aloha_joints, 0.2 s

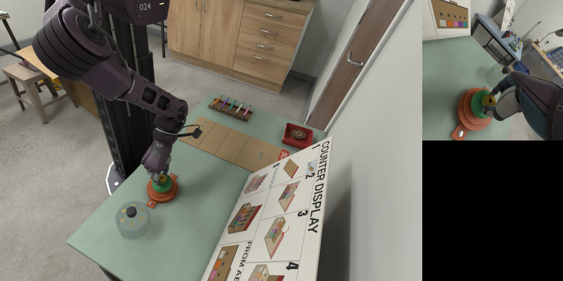R joints 78 37 -133 104 47 -81 163, 404 -249 64, 0 0 -100, 28 -96 0, 12, tips 13 22 104, 13 56 106, 6 38 53, -8 35 47, -18 35 43. Torso joints 758. Base. Camera 709 -489 598, -39 60 -70, 78 62 10
[1.354, 0.649, -2.324, 1.818, 0.813, -1.407, 2.852, 0.15, 0.013, 0.022, 0.104, 0.013, 0.056, 0.106, 0.006, 0.038, 0.053, -0.008, 0.035, 0.047, -0.018, 0.035, 0.043, 0.758, 0.000, 0.000, 0.000]

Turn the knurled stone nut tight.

[1.369, 0.603, -2.321, 1.750, 0.977, -1.417, 2.958, 0.00, 0.015, 0.037, 0.100, 0.015, 0.039, 0.100, 0.006, 0.038, 0.053, -0.008, 0.036, 0.047, -0.018, 0.035, 0.043, 0.757, 0.000, 0.000, 0.000]
